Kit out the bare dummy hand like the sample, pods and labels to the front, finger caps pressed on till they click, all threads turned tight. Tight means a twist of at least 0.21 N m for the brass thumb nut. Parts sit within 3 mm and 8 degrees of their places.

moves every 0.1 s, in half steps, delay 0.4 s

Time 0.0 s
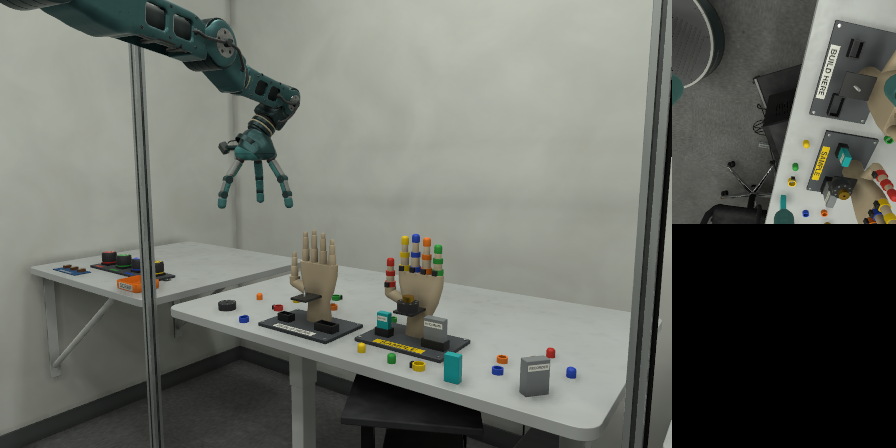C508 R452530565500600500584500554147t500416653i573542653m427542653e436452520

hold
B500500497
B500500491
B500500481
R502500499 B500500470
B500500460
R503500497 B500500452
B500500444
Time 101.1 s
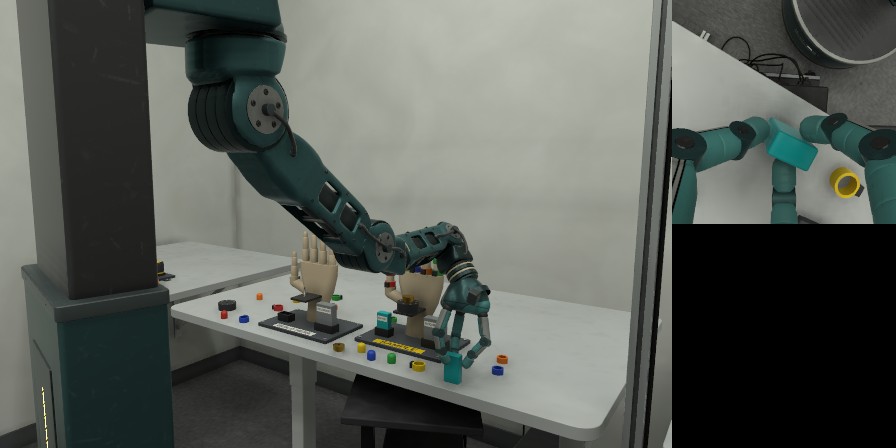C508 R555604510480594472420500560023t500481653i518510653m482510653e508543488

Rt500508496
hold
hold
R501486502
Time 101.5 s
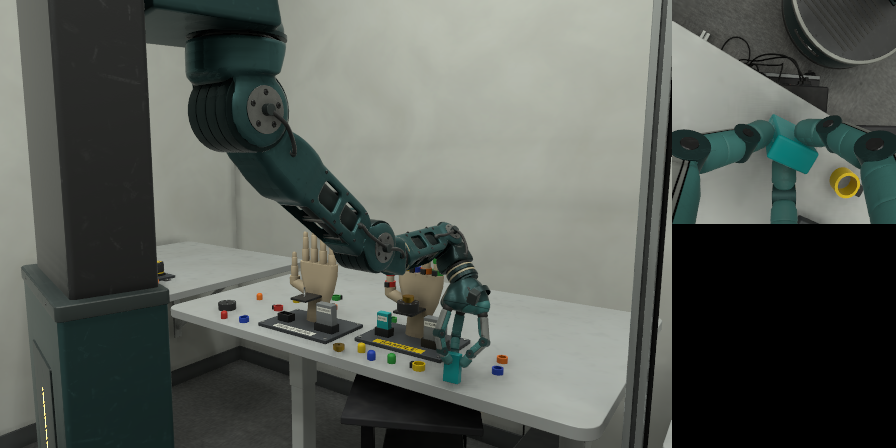C508 R555604510480594472420500560018t500483651i515509652m484509652e508543488

R504470505499502498500
R516452520504508493500
R528438538511514486500
R542422556517522480500
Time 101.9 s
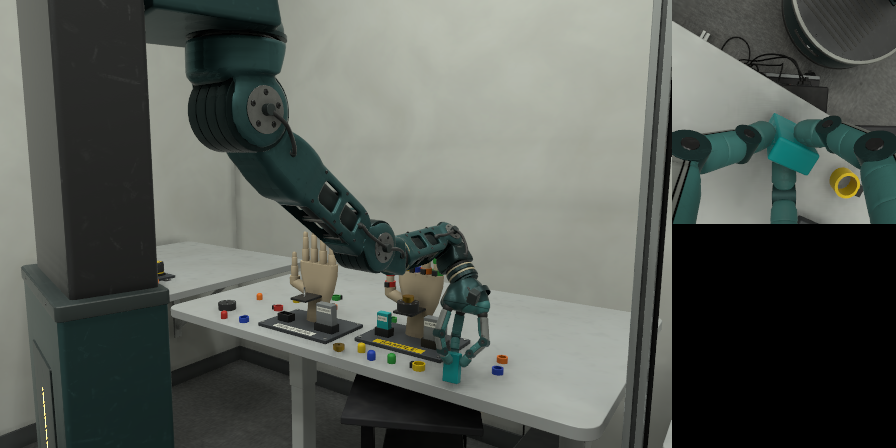C508 R555604510480594472420500560017t500484651i515509652m485509652e508543488

R546412570520530477500
R546406578526534475500
R541406582528536475500
R535406583532538476500
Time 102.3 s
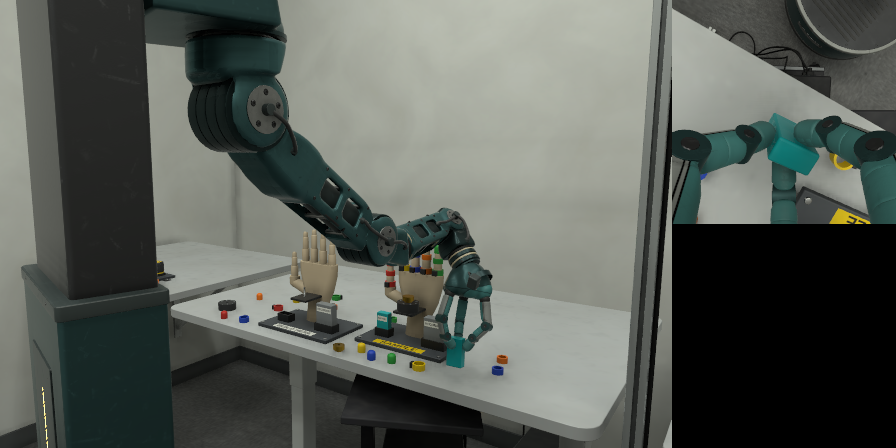C508 R558595514483596477423502564017t500484651i515509652m485509652e510539491

R530404585535540479500
R520408588538542482500
R511410593542544485500
R499420594543548491500
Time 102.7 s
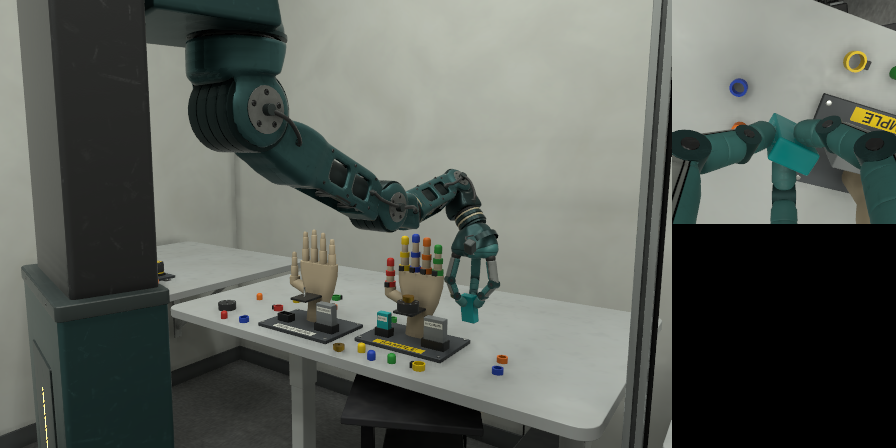C508 R568577530497600496440501580017t500484651i515509652m485509652e515524498

R485428596548550498500
R470440595547552505500
R459454592545554511500
R445464589542554521500
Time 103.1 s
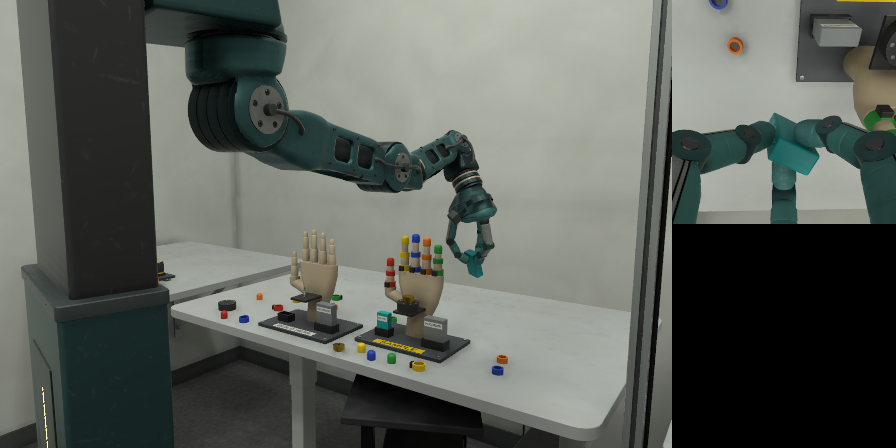C508 R573558549512597521465484592017t500484651i515509652m485509652e517507503

R435472584540554528500
R425478577533552532500
R418486568528550538500
R407486566523550541500
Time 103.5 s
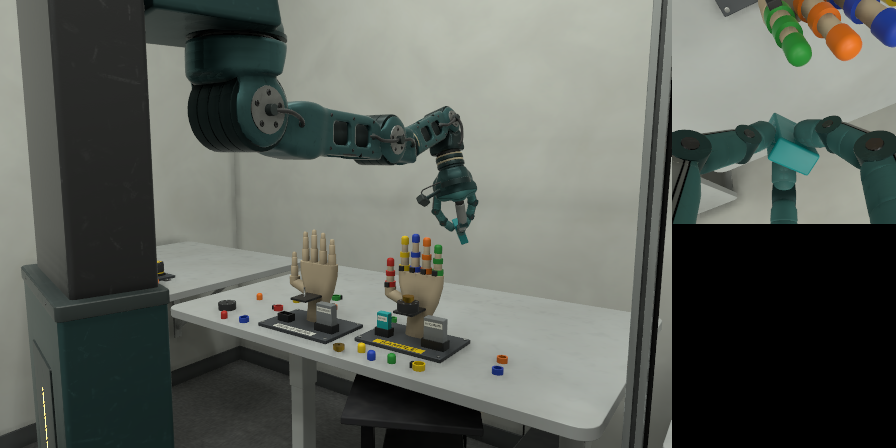C508 R567545570523587544500454589017t500484651i515509652m485509652e515496508

R397492560518548547500
R385488555512544548500
R380490546507542550500
R376484539502536548500
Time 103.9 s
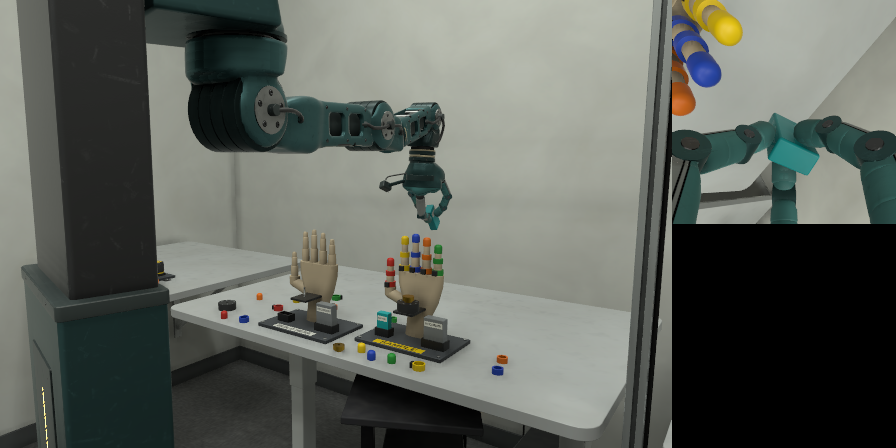C508 R552540586524580556542440568017t500484651i515509652m485509652e510491511

R376480533499530546500
R375474527496522541500
R375470523494518537500
R374466519495516531500t500507497i488494494
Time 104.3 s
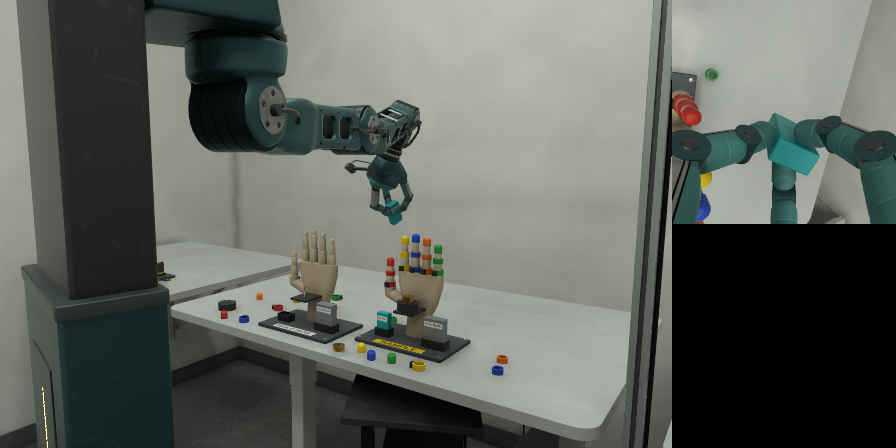C508 R529538598515581556579456543017t500484651i515509652m485509652e504493515

R375470515494514527500
R373474509492516523500
R373484507489520520500
R377514508486530517500i488494494m513492493
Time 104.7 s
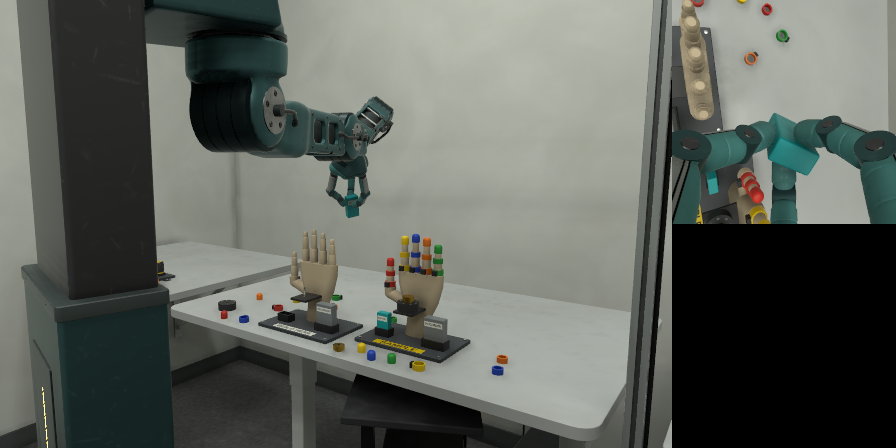C508 R503533604501585552594482528017t500484651i515509652m485509652e495496519

R388546509483542513500i488494494
R419588508480554510500i488494494
R452612508480558508500i488494494
R482628503483558505500i488495494
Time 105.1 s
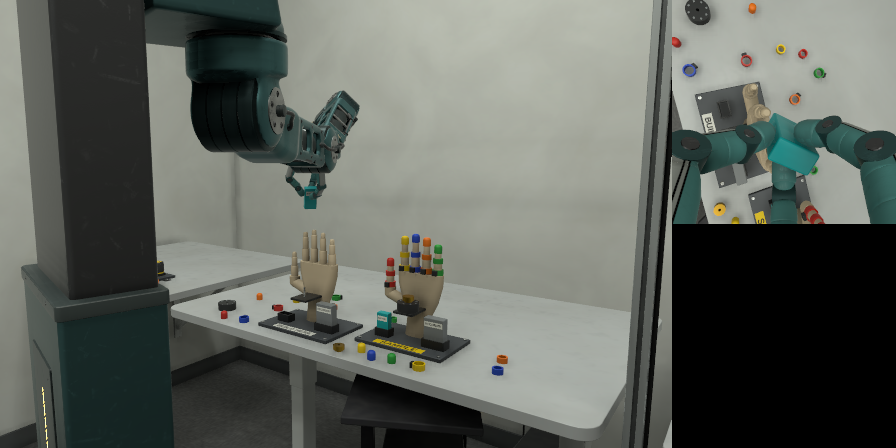C508 R476528606492588548599500517017t500484651i515509652m485509652e484502522

R498628499485552500500i488495494
R508618493489544497500i488495494
R510606493491538497500i488495494
R514596490493532496500i488495494
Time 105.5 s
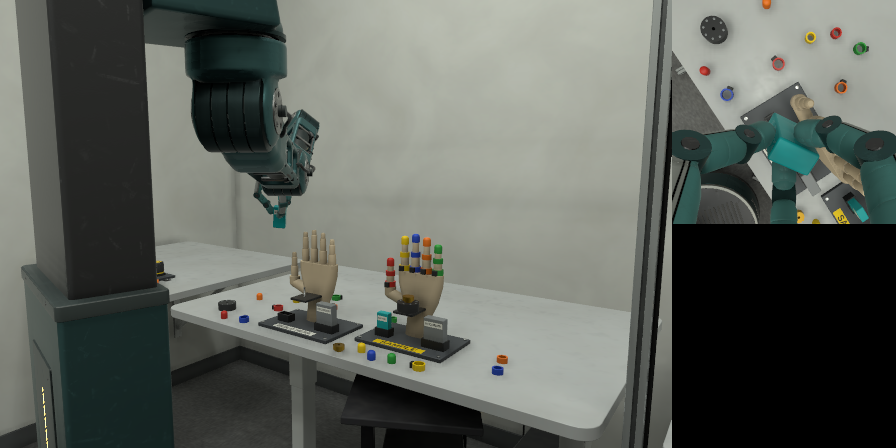C508 R459543607500593536598507481017t500484651i515509652m485509652e471514521

R513588488494526495500i488495494
R513584488498520494500i488495494
R510578491499512496500i488495494
R505570496499506498500i488495494
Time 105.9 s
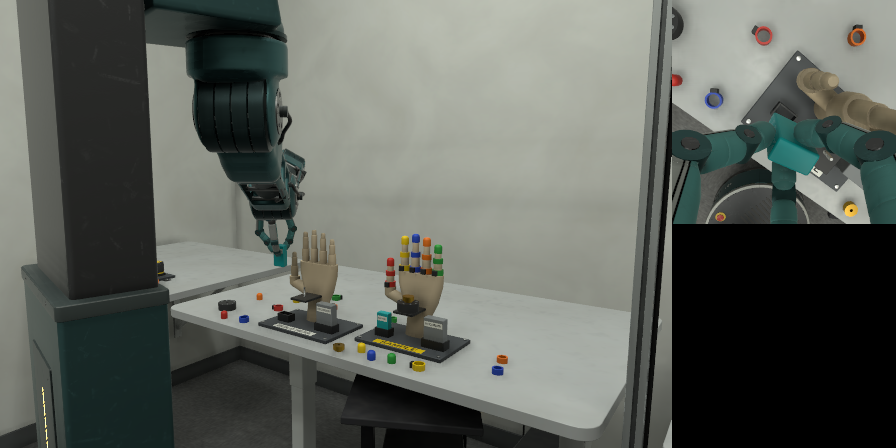C508 R459568606511596525586503450017t500484651i515509651m485509652e466524517

R502562499i488495494
R500544500i488495494m514492492
R502526499i488495494
R500508500i488495494
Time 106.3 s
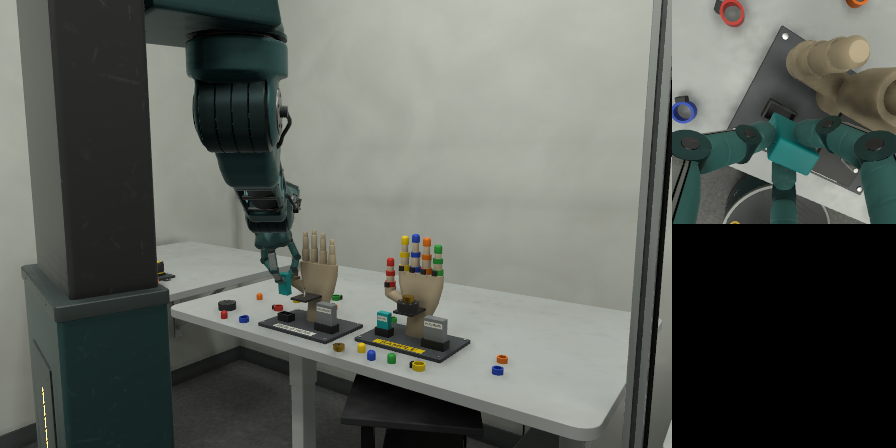C508 R462586604517596520578499437017t500484651i515509651m485509652e465530515

Ri488495494
Ri488495494
Ri488495494
Ri488495494
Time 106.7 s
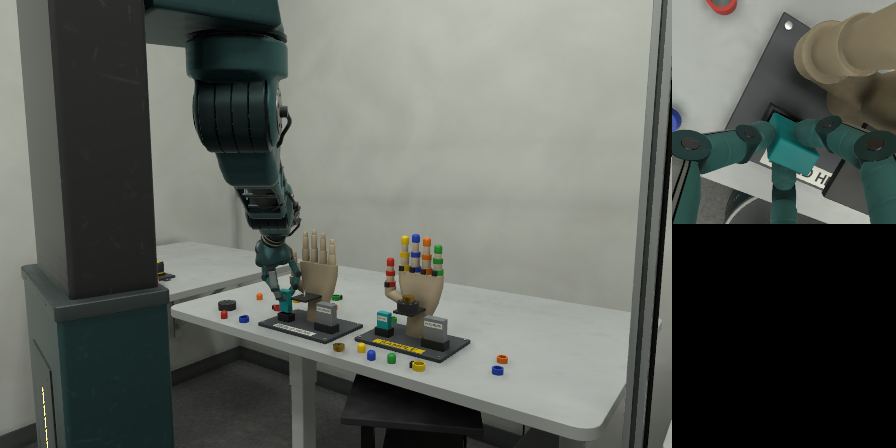C508 R462596603518596520577499437017t500484651i515509651m485509652e465528516

Ri488495494
R499500498i488495494
R499502498i488495494
R499504498t500506497i488495494
R500504500i488495494
Ri488495494
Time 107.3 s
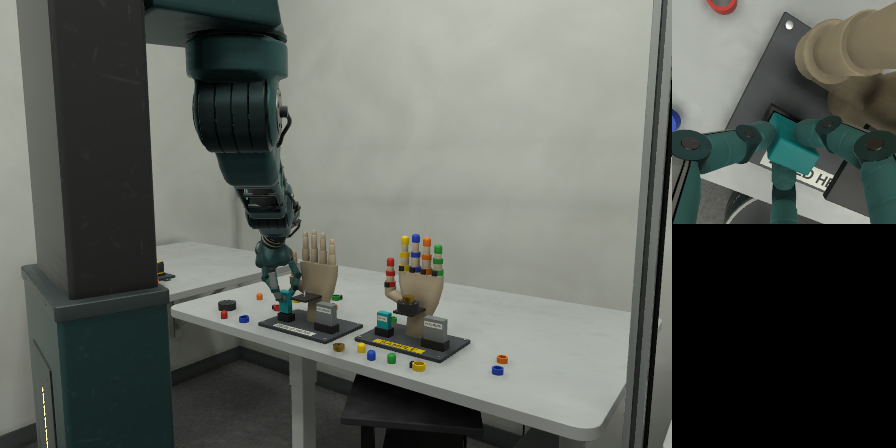C508 R462596603518596520577499437017t500484651i515509651m485509652e465528516

R500502500i488495494
R500504500i488495494
R500504500i488495494
R500504500i488495494
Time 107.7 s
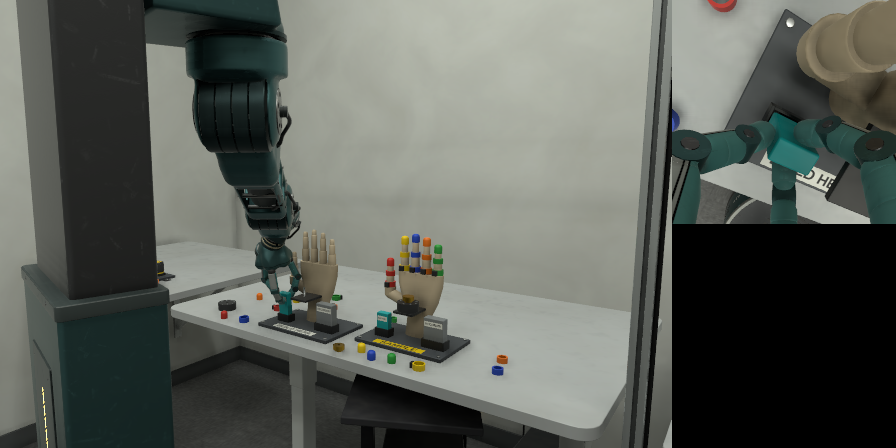C508 R462597603518596520577499437017t500484651i515509651m485509652e465528515

Ri488495494
Ri488495494
Ri488495494
Ri488495494
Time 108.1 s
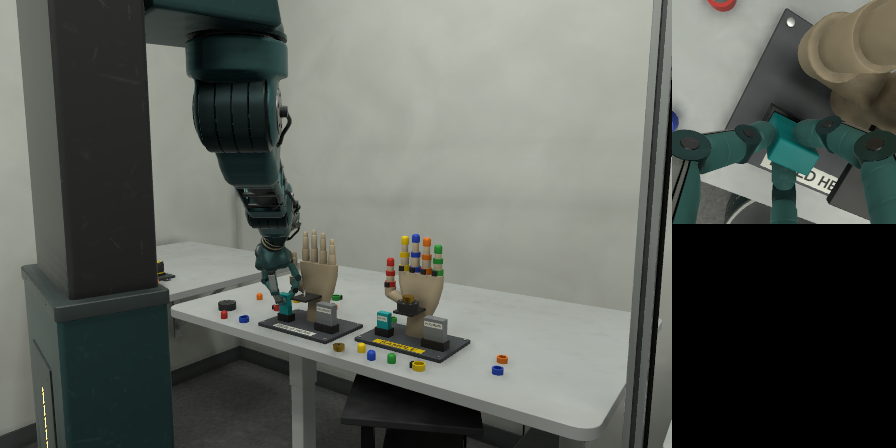C508 R462598603518596520577499437017t500484651i515509651m485509652e465528516

R500502500i488495494
R502508501i488495494
R503510503i488495494
R502508501i488495494
R502504499i488495494e500480508
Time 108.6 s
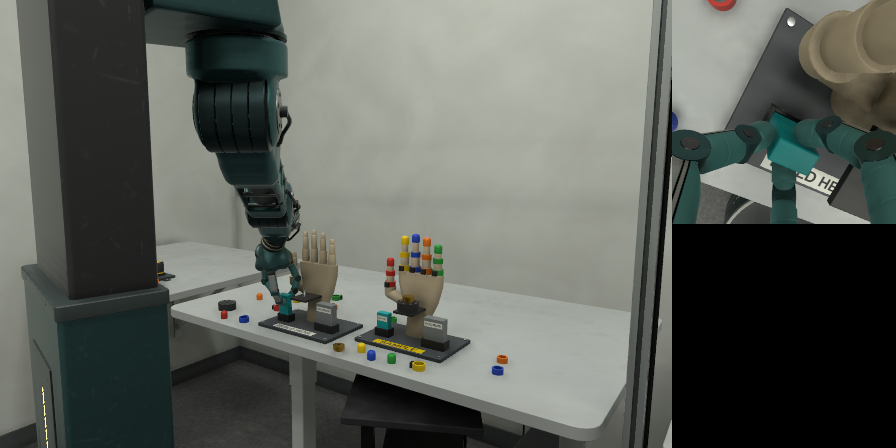C508 R462598603518596520577499437017t500484651i515509651m485509652e465527516

R502502499i488495494
Ri488495494
Ri488495494
Rt500506498i489496495m513493493
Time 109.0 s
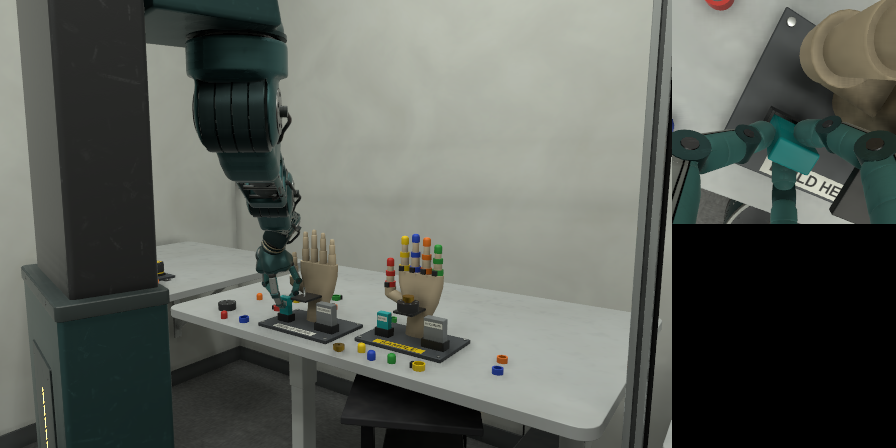C508 R462600603518596520577499437017t500484651i515509651m485509652e465523518

Rt500504498i491497496m511494494
Rt500503499i493498497m509495495
Rt500502499i493498497
R502500499i494499498m508496496
Rt500501499i494499498m507496496
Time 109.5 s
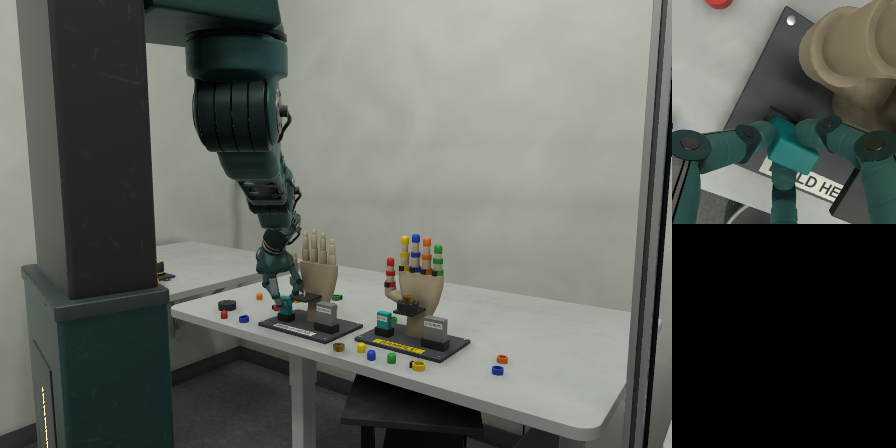C508 R463600603518596520577499437017t500484651i515509651m485509652e465521519

Rt500501500i495499499
Ri495499498m506496497
Ri495499498
Ri495499498
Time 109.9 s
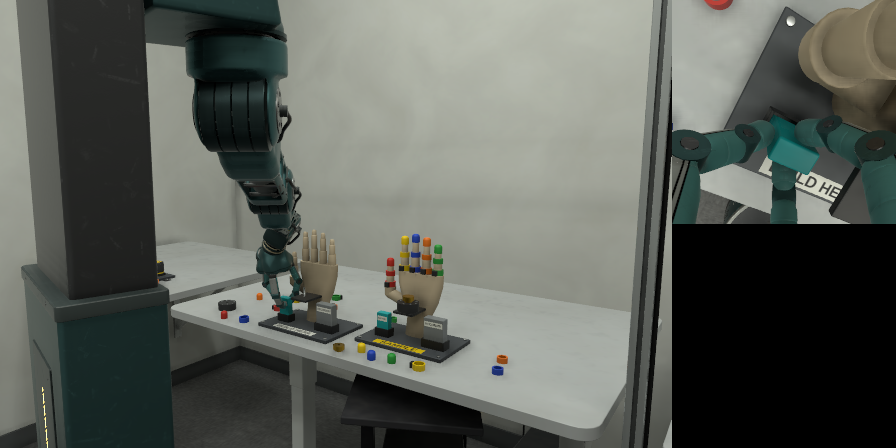C508 R463600603518596520577499437018t500483651i516509652m485509652e465521519

R500500500499500498500i495499498
R502500499499502498500i495499498e497488505
Ri495499498e500486506
R500498500i495499498
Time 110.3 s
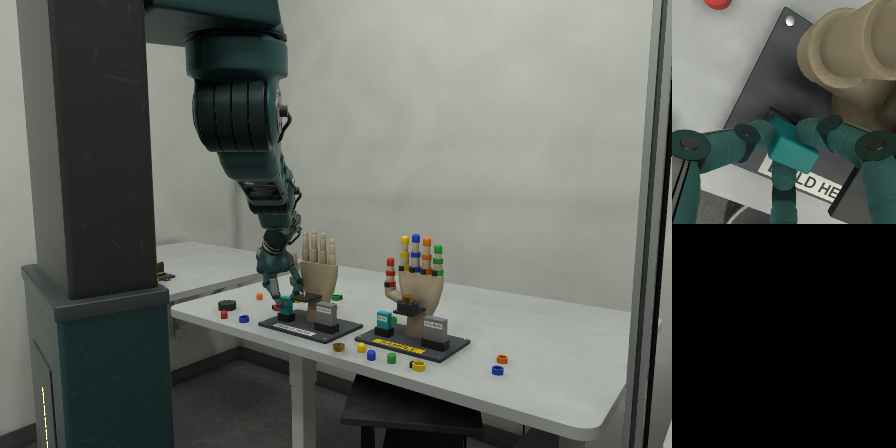C508 R463600603518596520577499437019t500483652i516509652m485509652e465521519

Ri495499498
Ri495499498m506497497
Ri495499498
Ri495499498
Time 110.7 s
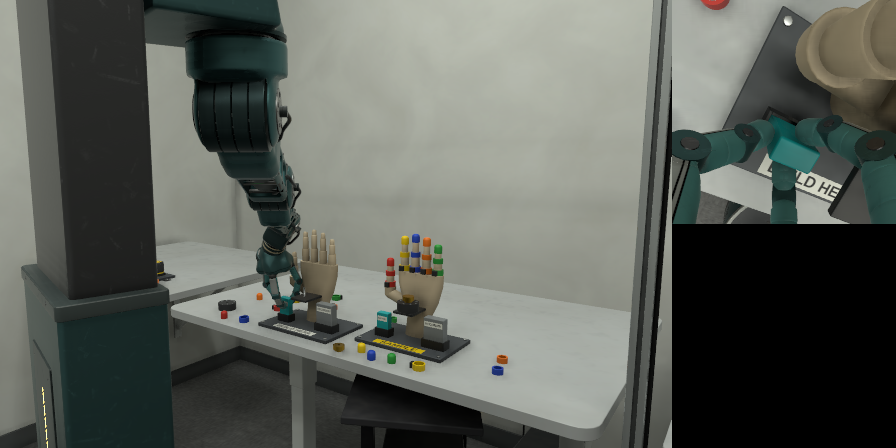C508 R463600603519596520577498436019t500483652i516509652m485509652e465519519

Ri495499498
Ri495499498
Ri495499498
Ri495498498
Ri495498498
Ri495498498
Ri495498498
Ri495498498
Ri495498498m505497498
Ri495498498
Ri495498498
R500502500i495498498
R500504500i495498498
R502506499i495498498e500506500
Ri495498498
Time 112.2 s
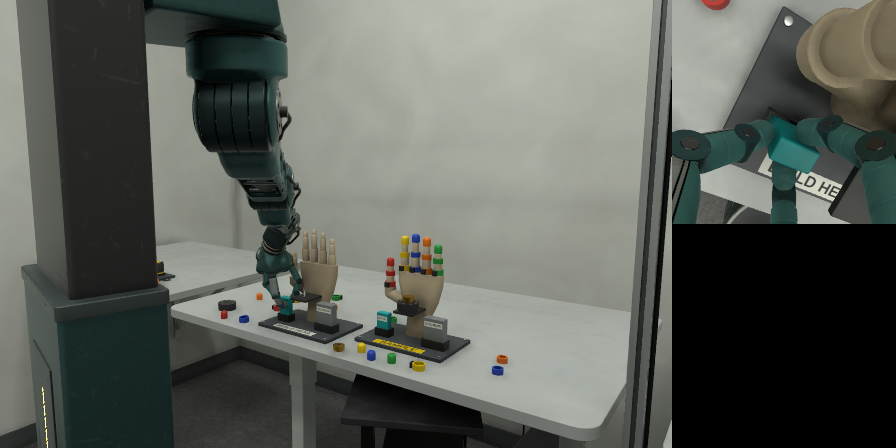C508 R463600603519596520577498436019t500483652i516509652m484509652e465519520

R501502502i495498498
R500500500i495498498
Ri495498498
Ri495498498
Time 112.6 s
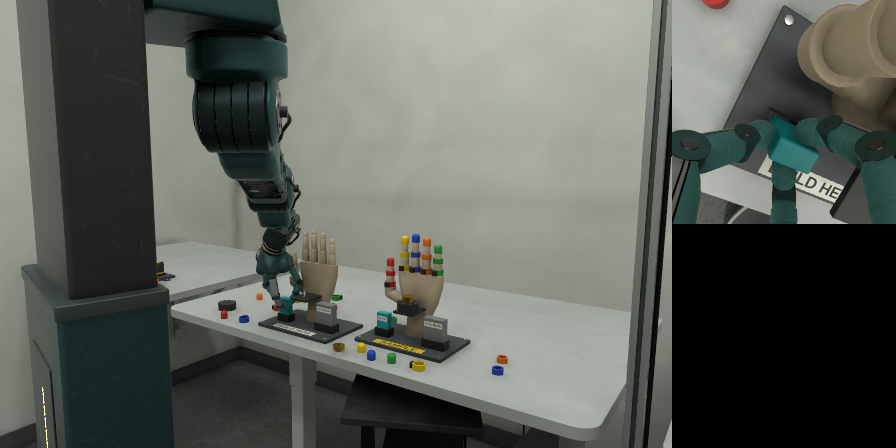C508 R463601603519596520577498436019t500483652i516509652m484509652e465520519

Ri495498498
Ri495498498
Rt500501500i497499499m503498499
Rt500499500i499500500m501500500
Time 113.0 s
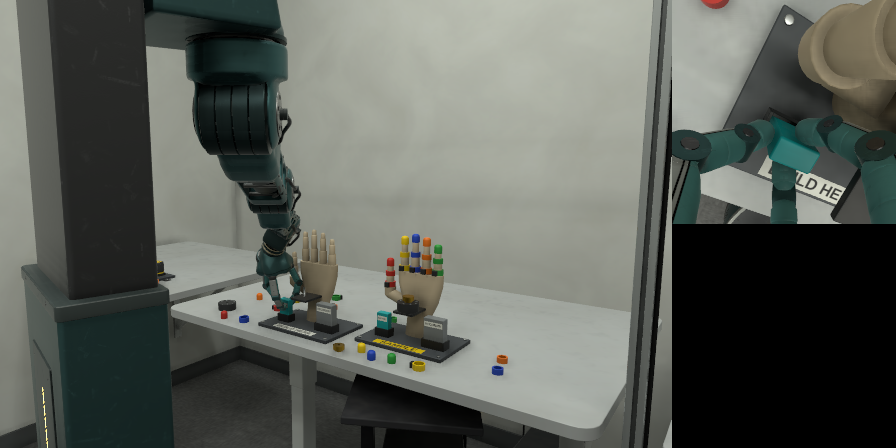C508 R463601603519596520577498436019t500483652i516509652m484509652e465521519

Ri501501500m499500500
Rt500498500i502501500m499501500
Rt500497500m498501500
R500500500i502501500m498501500
hold
Rt500499500
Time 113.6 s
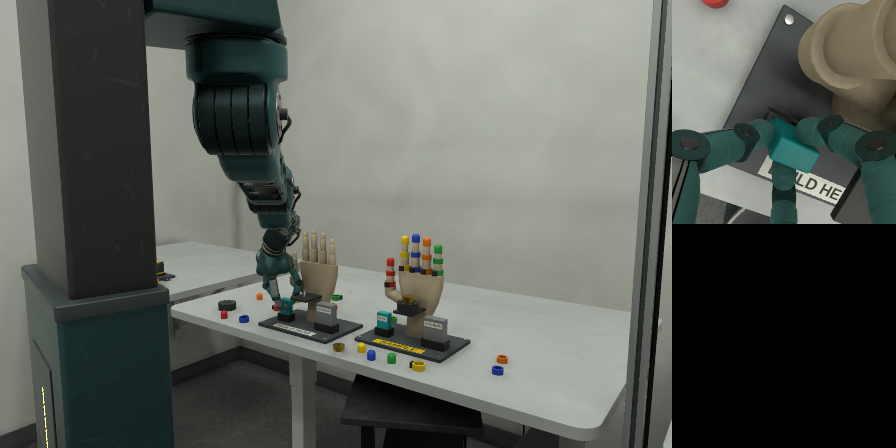C508 R463601603519596520577498436021t500482652i517510653m483510652e465521519

Rt500498500
hold
Rm499500500
hold
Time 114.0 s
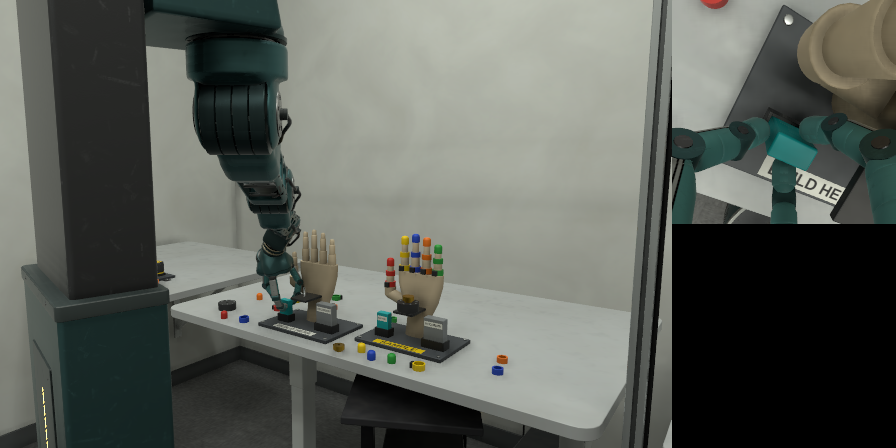C508 R463601603519596520577498436027t500479652i519511653m481511652e465521519

hold
R500496500
R500482500e499480502
R500464500e499460502
R500450500e499446502
R501450498e499444502
R501454498e500454500
R500466500e499470498
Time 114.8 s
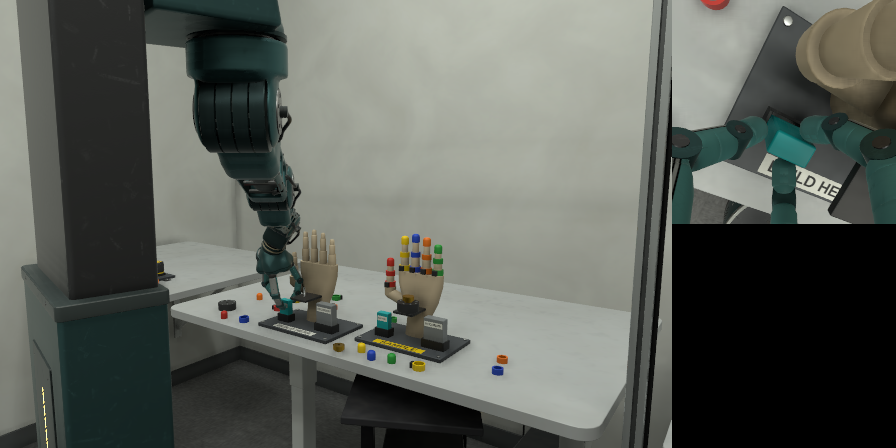C508 R463599604519596520577498436028t500477652i519511653m481511652e465519519

R500484500e499488498
Re500498500
hold
hold
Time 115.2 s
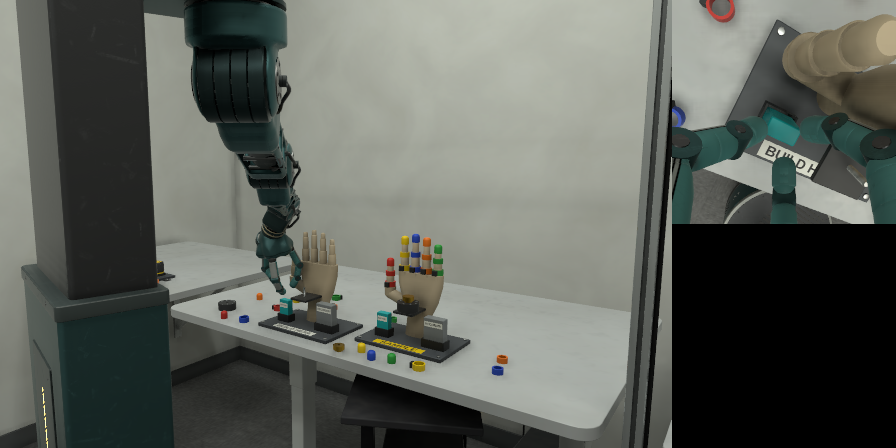C508 R463589603519596520577498436028t500477652i519511653m481511652e465509520

hold
hold
hold
R498498501e499510496
R496496501e500520492
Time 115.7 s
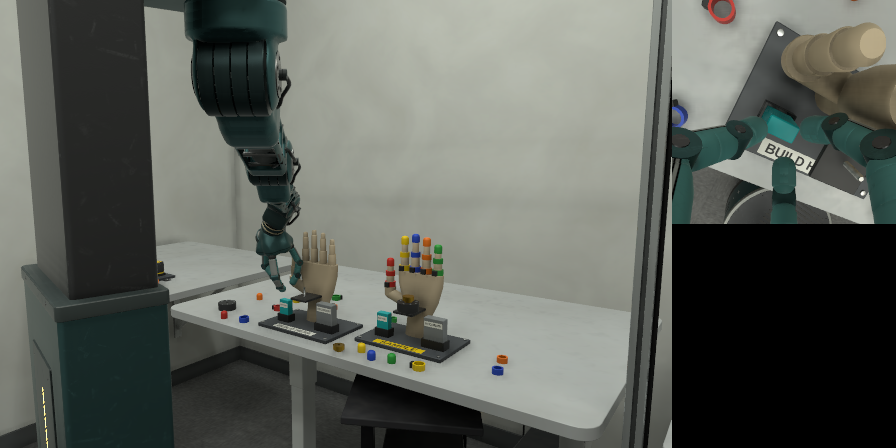C508 R463588603519596520577498436028t500477652i519511653m481511652e465507520

R496494499501498502500
R497492497
R498492494
R499488490500498500500
R497486484
R502484479500500500500
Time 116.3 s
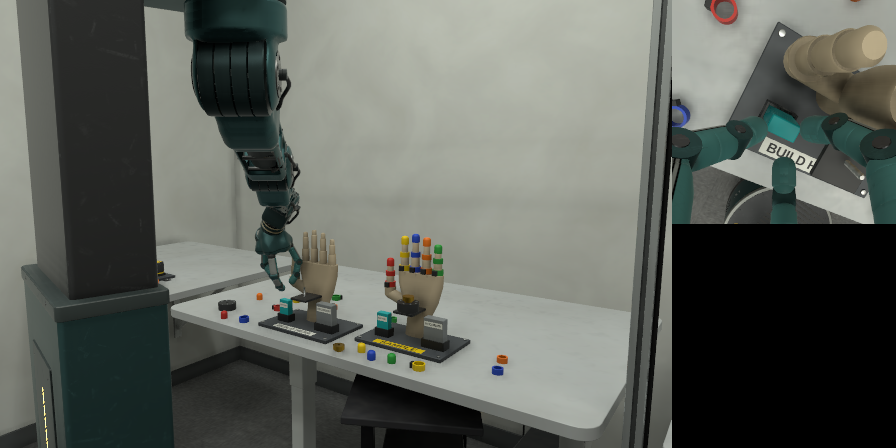C508 R462587604518596520577499436028t500477652i519511653m481511652e465511518

R503484474
R504484472499502498500
R502486472
R503488476499502498500
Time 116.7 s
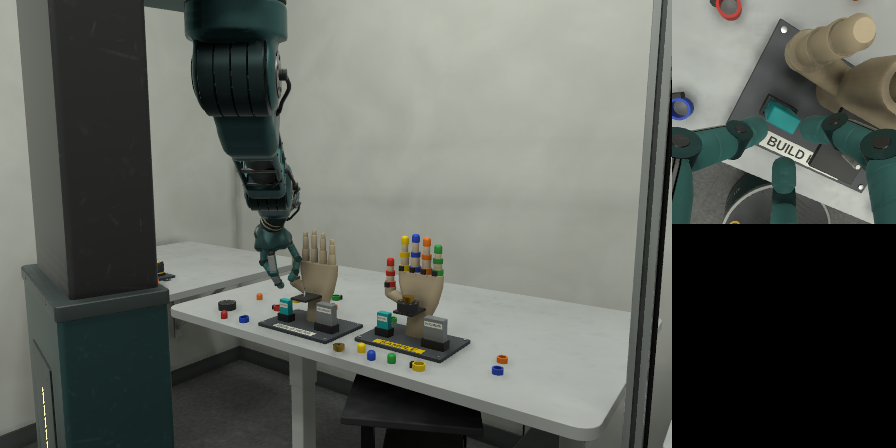C508 R462585602518596520578499437028t500477652i519511653m481511652e465520513

R503492482
R503494489
hold
hold
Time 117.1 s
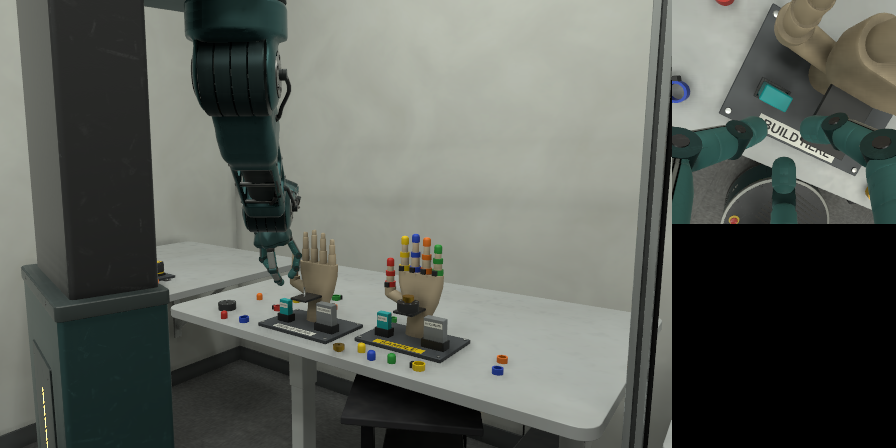C508 R462582596518596520577499437028t500477652i519511653m481511652e465529507

hold
R500486500t500497500i503502500m497502500
R502478493499496496500t500491500i508505500m492504500
R511492476498482486500t500486500i512507500m488507500
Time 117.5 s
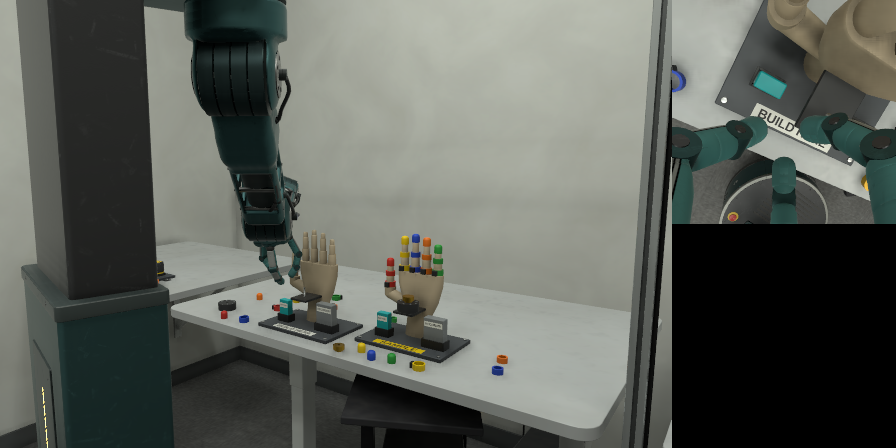C508 R463580593519596520577498436028t500477652i519511653m481511652e465532505

R520518454494466475500t500487500i512507500m488507500
R529540437492450467500
R533548429492442461500
R536550426492438461500
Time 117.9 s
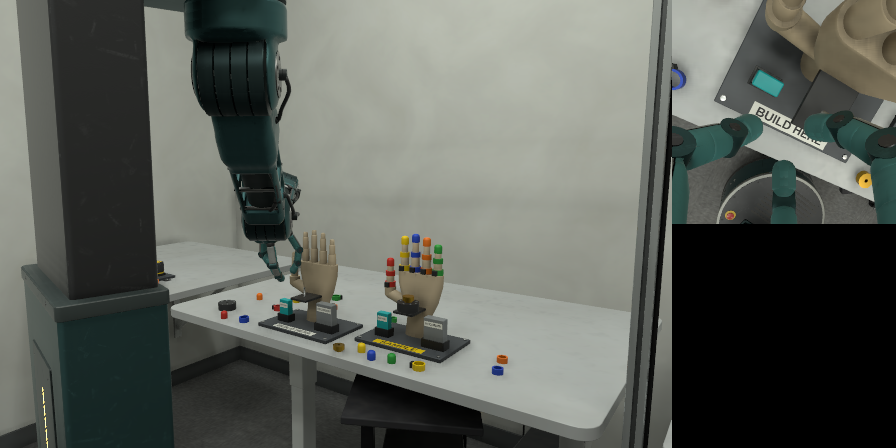C508 R464578593520596520578496438039t500471652i524514653m476514652e465532505

R533548428491436463500
R533544429490436466500
R534544431490434467500
R534540433491434469500
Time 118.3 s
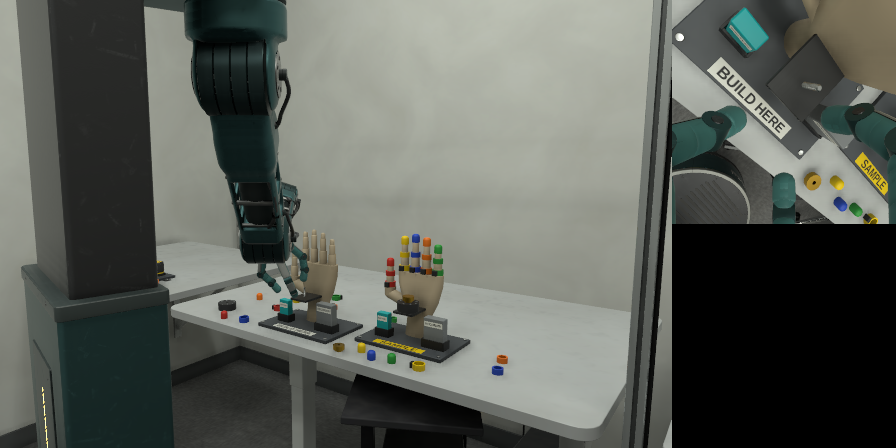C508 R470586580535590526591473470061t500461652i534520653m466520652e465541496

R535538435491432471500
R533534438490432474500
R532532440491432476500
R533530442489430478500
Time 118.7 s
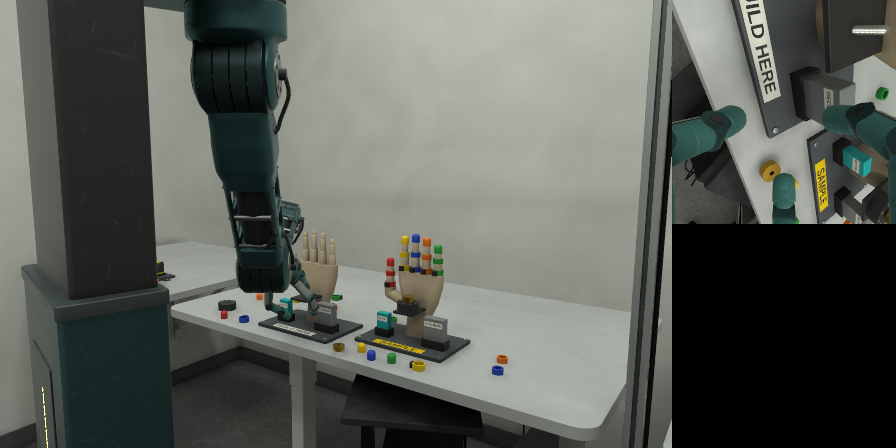C508 R477595566541582540586451514062t500461652i534520653m466520652e465551483

R531526443489430478500
R529522443487430479500
R526520442485430479500
R524516443484430480500
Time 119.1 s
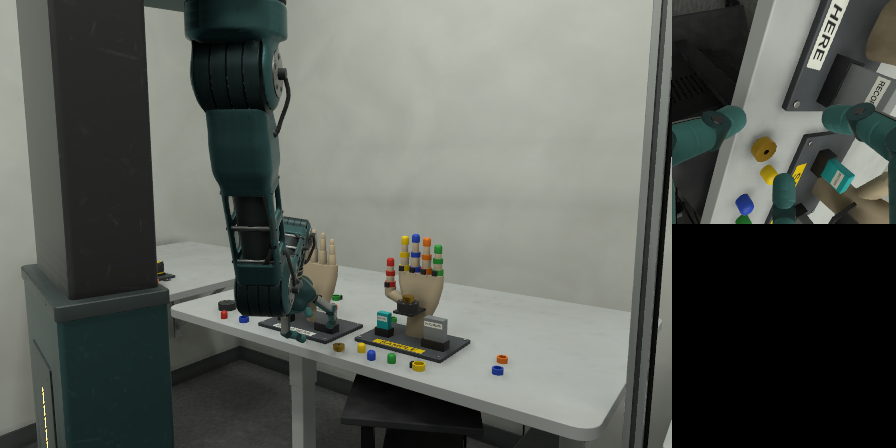C508 R484601553533578553559439554062t500461652i534520653m466520652e467557470

R521514439482430480500
R521510437480430481500
R521506437478432482500
R521500437474432483500
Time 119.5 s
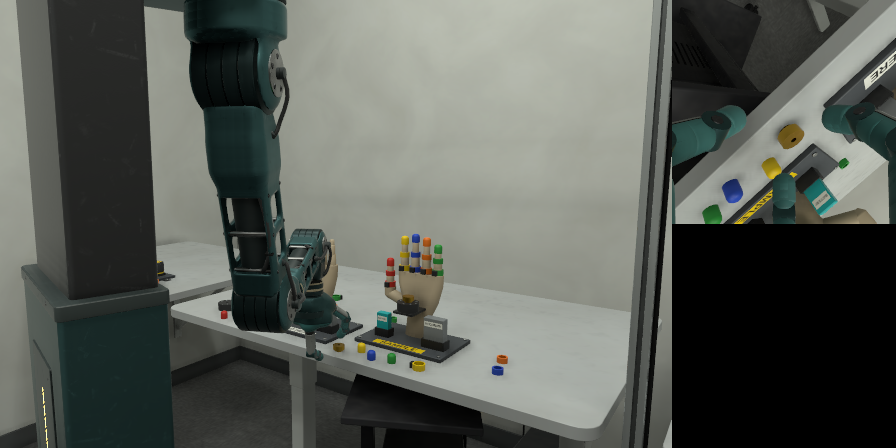C508 R490606541516580558516440578062t500461652i534520653m466520652e468560460

R523496437472434483500
R527490436468434483500
R529486437466436483500
R535478442466438483500
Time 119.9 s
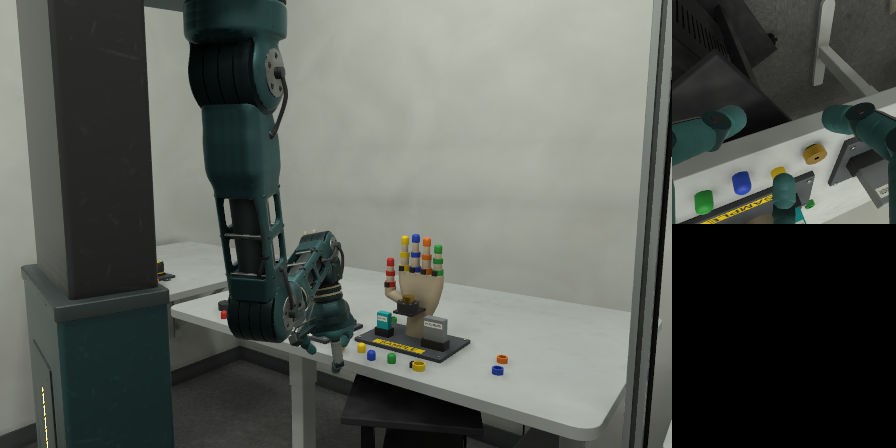C508 R494608528500587550468453582062t500461652i534520653m466520652e468561453

R536474447466442483500
R535470456468452483500
R529472466471462486500
R522478477478474490500
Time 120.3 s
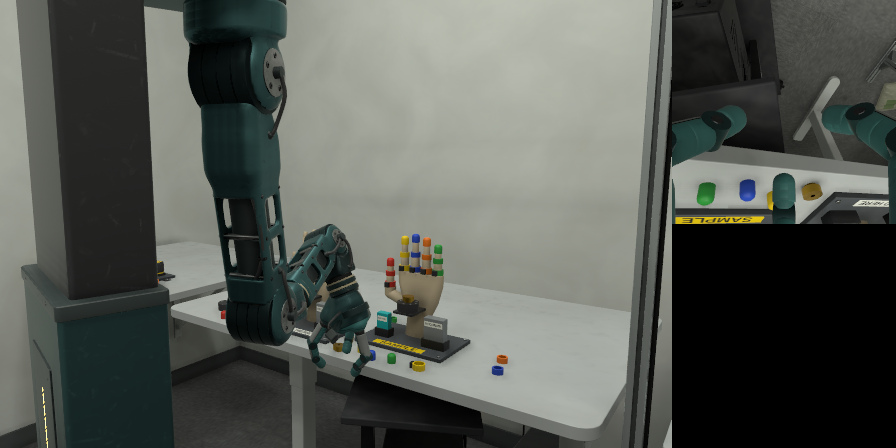C508 R500606515492596527429476566062t500461652i534520653m466520652e468562451

R514486485486482494500
R508492493
hold
hold
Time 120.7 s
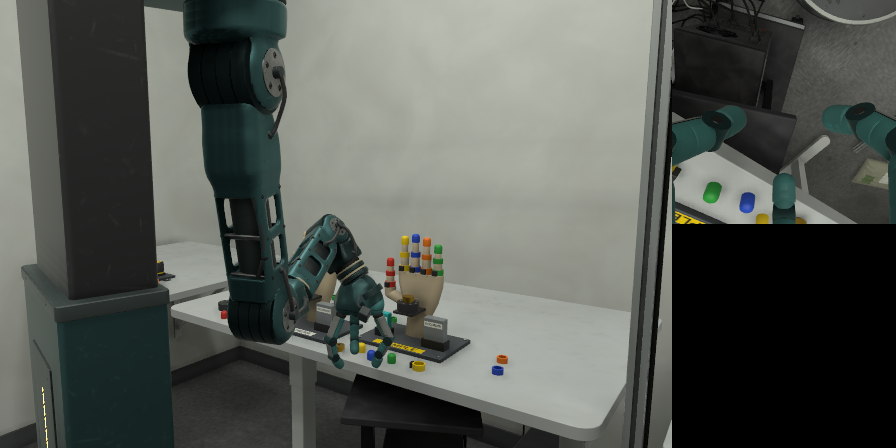C508 R507600506498600504410496543062t500461652i534520653m466520652e469561452

hold
B499500501
B498500506
B496500513
B493500520
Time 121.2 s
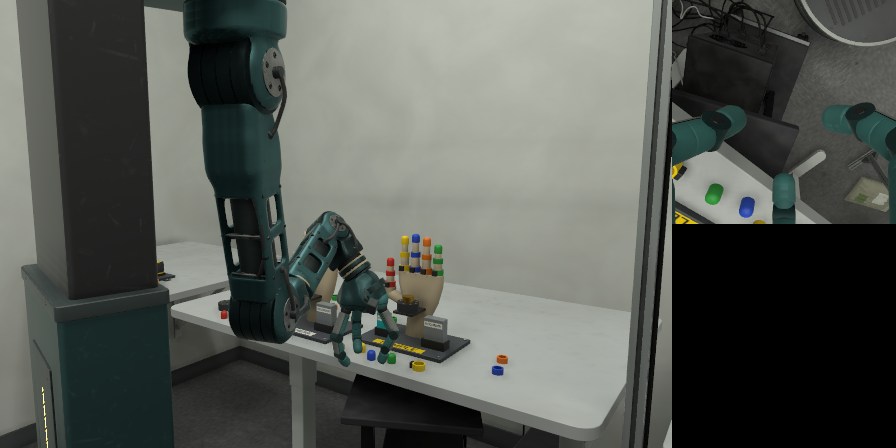C508 R508598504500600500408500538062t500461652i534520653m466520652e469561453

R498500501 B490500527
B488500533
B486499540
B483499546
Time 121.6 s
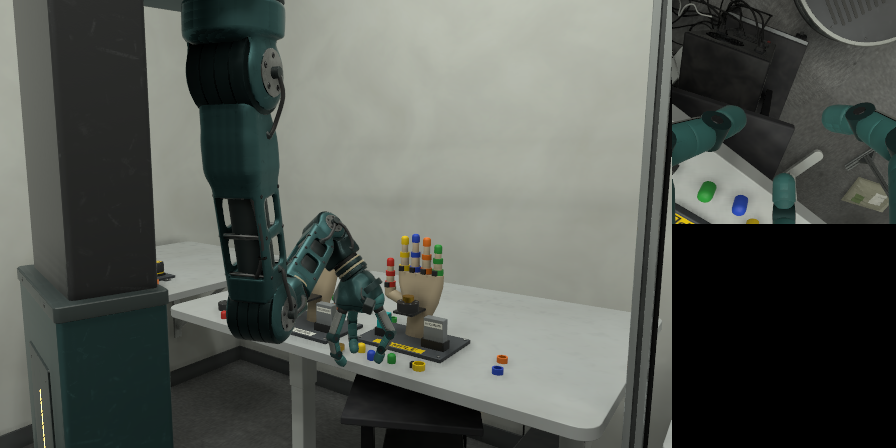C508 R506599505500600500407500536062t500461652i534520653m466520652e468561453

B481499552
B479499556
B478499562
R498500501500498500500 B476498567
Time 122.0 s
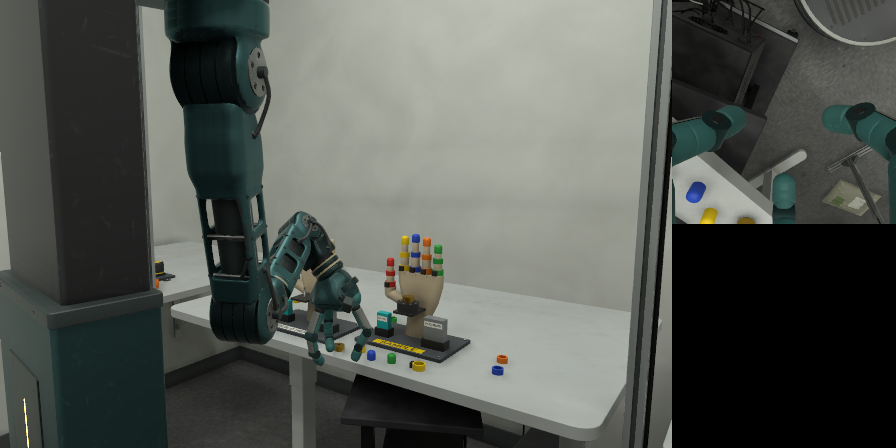C508 R494599507500600500404500526062t500461652i534520653m466520652e462561452

B474498572
B473498574
R499498498 B472498577
B470498581
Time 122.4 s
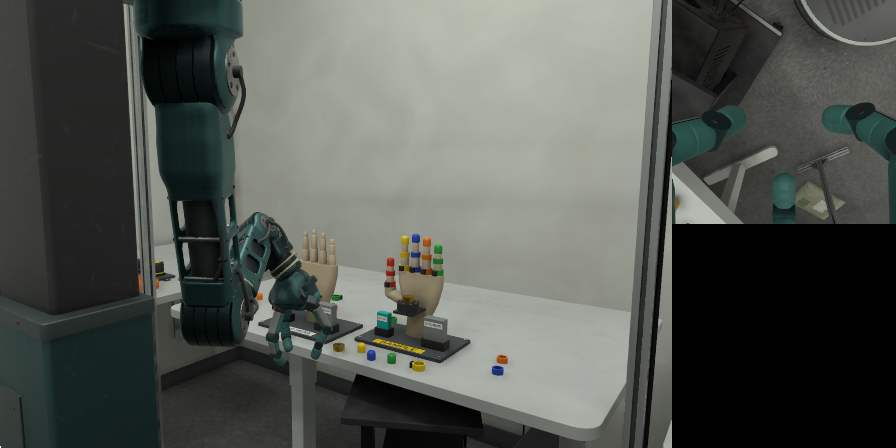C508 R473599508500600500401500510062t500461652i534520653m466520652e451561448

B469497585
B468497587
B468497587
B468497587
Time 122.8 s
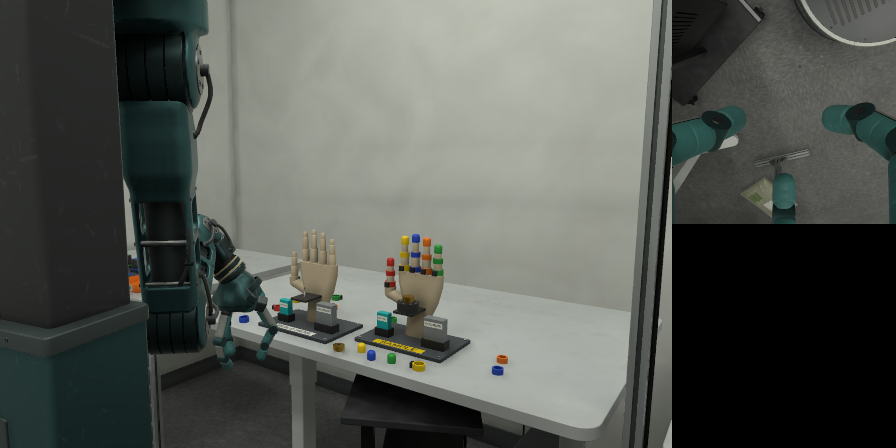C508 R446599504500600500401500487062t500461652i534520653m466520652e439561441

B468497589
B468497589
B467497588
B468497588
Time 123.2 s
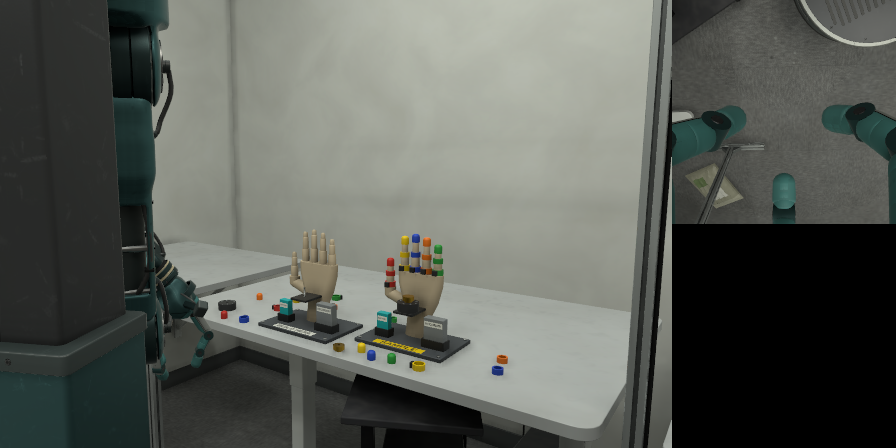C508 R417599493500600500407500463062t500461652i534520653m466520652e426561430

B469497586
B470497583
B470497580
B472497576
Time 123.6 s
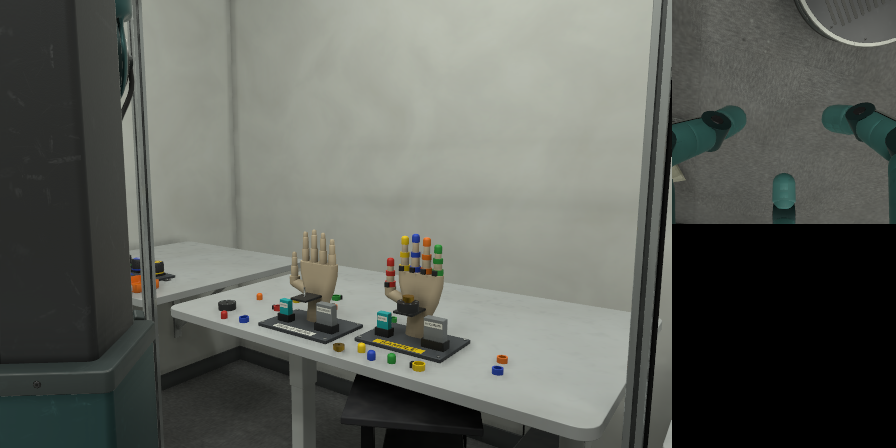C508 R392599474500600500420500441062t500461652i534520653m466520652e416561415

B473498573
B474498569
B476498566
B478498562
